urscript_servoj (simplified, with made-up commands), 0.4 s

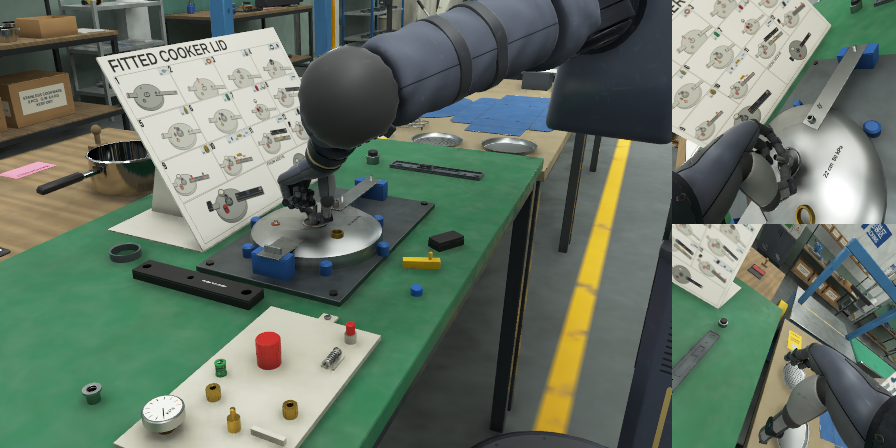R joints 92 102 -83 124 -100 63 -155, 417 -436 254, 0 0 -100, 100 0 0, 96, tips 15 -12 123, 21 106 124, 4 106 125, -13 107 122, -28 104 102. L joints 59 70 -88 124 36 -48 53, 450 242 48, -1 1 -100, -94 33 1, 7, tips 18 -32 105, 18 -63 108, 7 -44 64, -10 -41 57, -21 -40 52. Torso joints 756. Camera -138 1005 457, 53 -75 -39, -82 -58 -1
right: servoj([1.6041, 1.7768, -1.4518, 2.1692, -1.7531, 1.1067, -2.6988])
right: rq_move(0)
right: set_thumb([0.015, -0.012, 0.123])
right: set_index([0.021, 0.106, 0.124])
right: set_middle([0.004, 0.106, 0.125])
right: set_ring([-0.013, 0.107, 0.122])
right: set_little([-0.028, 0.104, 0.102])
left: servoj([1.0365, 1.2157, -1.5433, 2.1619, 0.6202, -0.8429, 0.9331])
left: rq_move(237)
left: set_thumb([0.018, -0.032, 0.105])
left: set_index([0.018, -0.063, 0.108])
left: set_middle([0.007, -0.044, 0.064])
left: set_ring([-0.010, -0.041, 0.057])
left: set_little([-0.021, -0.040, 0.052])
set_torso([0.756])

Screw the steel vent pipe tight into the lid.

right: servoj([1.6048, 1.7768, -1.4502, 2.1690, -1.7518, 1.1088, -2.6995])
left: servoj([1.4266, 1.2140, -1.9519, 2.0113, 1.2547, -0.4917, 0.0517])
left: rq_move(255)
left: set_thumb([0.018, -0.038, 0.103])
left: set_index([0.019, -0.054, 0.104])
left: set_middle([0.007, -0.045, 0.063])
left: set_ring([-0.010, -0.042, 0.056])
left: set_little([-0.021, -0.042, 0.051])
